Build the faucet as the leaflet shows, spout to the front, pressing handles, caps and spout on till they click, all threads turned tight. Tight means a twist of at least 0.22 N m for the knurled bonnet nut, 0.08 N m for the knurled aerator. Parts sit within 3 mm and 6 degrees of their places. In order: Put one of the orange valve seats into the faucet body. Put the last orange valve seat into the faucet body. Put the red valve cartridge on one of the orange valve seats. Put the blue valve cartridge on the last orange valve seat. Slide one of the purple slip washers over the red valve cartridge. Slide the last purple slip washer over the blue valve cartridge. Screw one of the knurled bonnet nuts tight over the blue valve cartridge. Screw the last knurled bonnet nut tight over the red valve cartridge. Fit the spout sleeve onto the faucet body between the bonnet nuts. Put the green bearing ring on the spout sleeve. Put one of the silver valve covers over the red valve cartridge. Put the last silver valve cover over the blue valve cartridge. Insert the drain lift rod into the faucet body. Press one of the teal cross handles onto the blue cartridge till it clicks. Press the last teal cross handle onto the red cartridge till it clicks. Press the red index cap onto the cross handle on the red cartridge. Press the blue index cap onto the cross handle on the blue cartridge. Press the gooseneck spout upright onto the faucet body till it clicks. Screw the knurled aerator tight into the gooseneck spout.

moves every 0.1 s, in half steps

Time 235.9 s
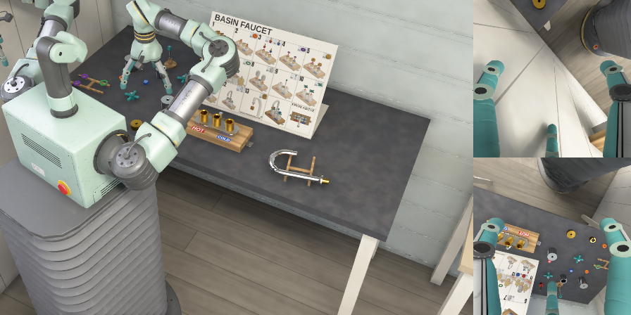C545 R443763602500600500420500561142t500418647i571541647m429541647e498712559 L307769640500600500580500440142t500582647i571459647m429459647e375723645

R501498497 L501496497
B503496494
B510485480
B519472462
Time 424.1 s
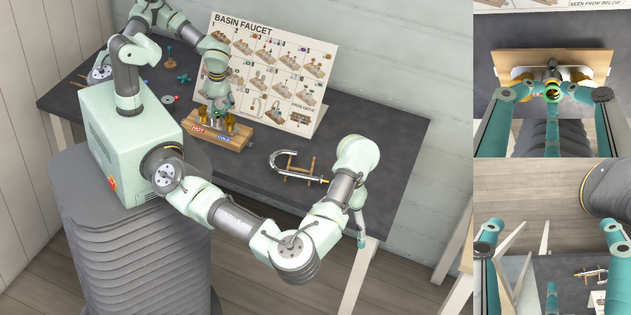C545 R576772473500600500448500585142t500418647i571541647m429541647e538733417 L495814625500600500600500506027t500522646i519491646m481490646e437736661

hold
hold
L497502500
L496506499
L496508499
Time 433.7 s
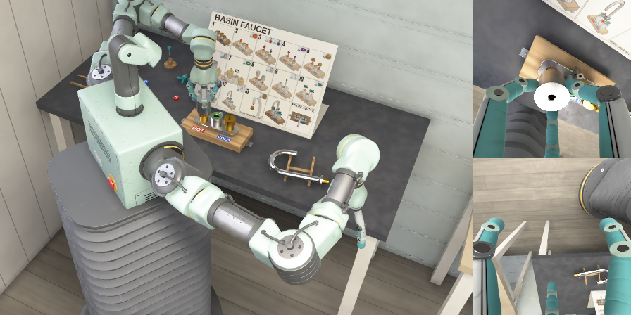C545 R576772473500600500448500585142t500418647i571541647m429541647e538733417 L484806631500600500584500555044t500529646i526484646m474486646e422737663

hold
Lm521510490
hold
hold
L498514499
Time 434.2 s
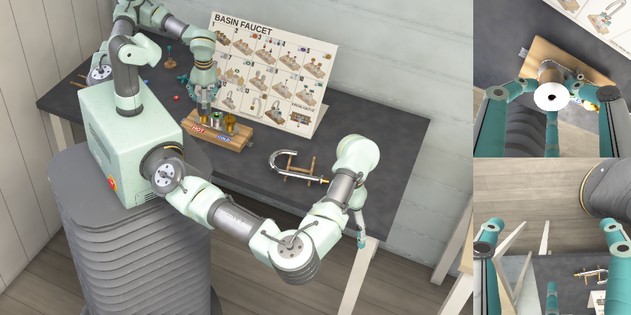C545 R576772473500600500448500585142t500418647i571541647m429541647e538733417 L484807631500600500584500555044t500529646i526484646m474485646e422737663

L498532499
L497546500
L497546500
L497536500
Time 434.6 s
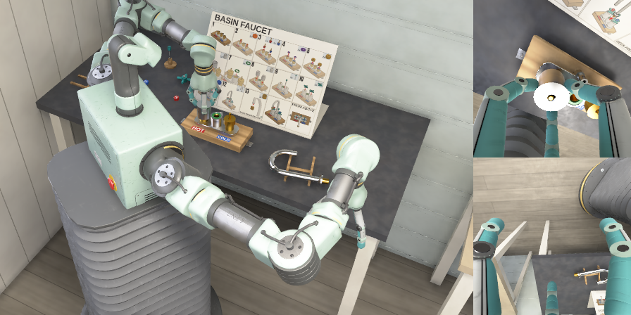C545 R576772473500600500448500585142t500418647i571541647m429541647e538733417 L484813631500600500584500555044t500529646i526484646m474485646e423740664

L497526500t500489496i485509494m516508494
Lt500496499i495503499m506503499
Lt500501500i501500500m499500500
Lt500502500i502499500m498499500
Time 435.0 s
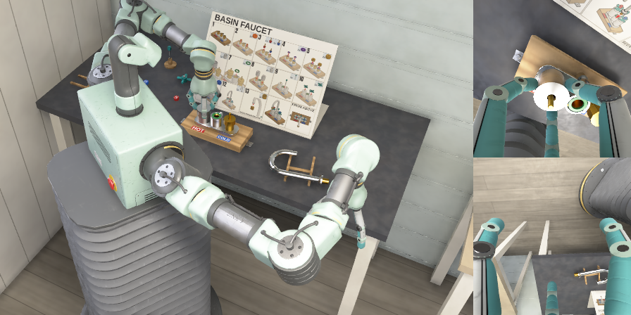C545 R576772473500600500448500585142t500418647i571541647m429541647e538733417 L484816631500600501584500555047t500530646i528484646m473484646e423742664

Lt500503500i502498500m497499500
Lt500504500i503498500m497498500
Lt500505500i503498500m496498500
Lm497498500
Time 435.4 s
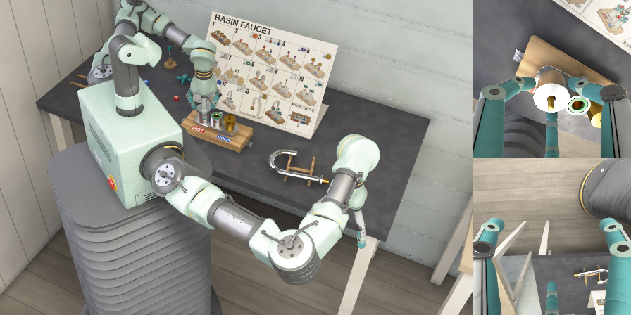C545 R576772473500600500448500585142t500418647i571541647m429541647e538733417 L484817631500600500584500555055t500535646i531481646m469482646e423742664

hold
Li501500500
L498498499
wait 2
L498458499t500504500i504498500m496498500
L494426505
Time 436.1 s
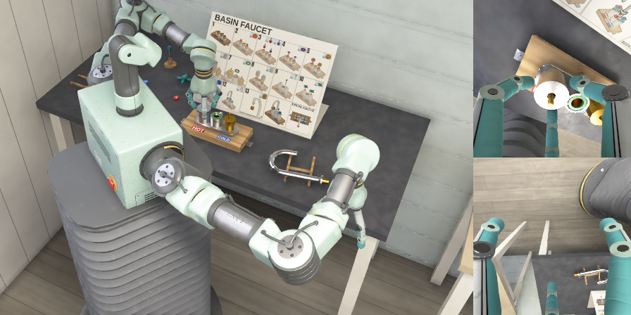C545 R576772473500600500448500585142t500418647i571541647m429541647e538733417 L484814631500600500584500555061t500539646i533481646m466481646e423742664

L466430534500498500500
L431464568500496500500m499499500e406484497
L405492599500492500500t500501500
L394504613500492500500
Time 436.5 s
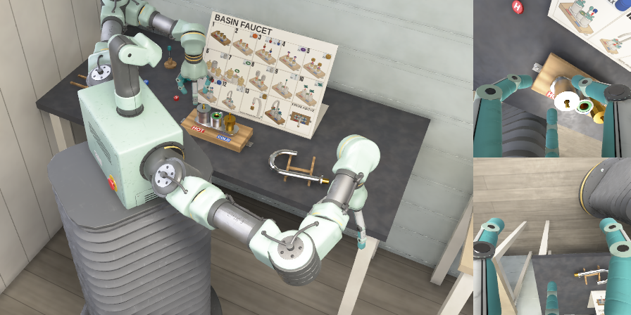C545 R576772473500600500448500585142t500418647i571541647m429541647e538733417 L473807642500600501582499557066t500541646i535479646m465479646e409738663

L389506616500492500500
L389506616500492500500
L392506616500492500500
L391506613502492501500
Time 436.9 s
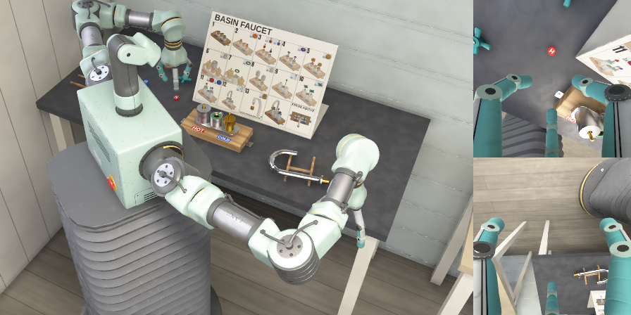C545 R576772473500600500448500585142t500418647i571541647m429541647e538733417 L455809663501600500579500561066t500541646i535479646m465479646e386744659

L391506613502492501500
L390506615502492501500
L390504615
L390506615502494501500
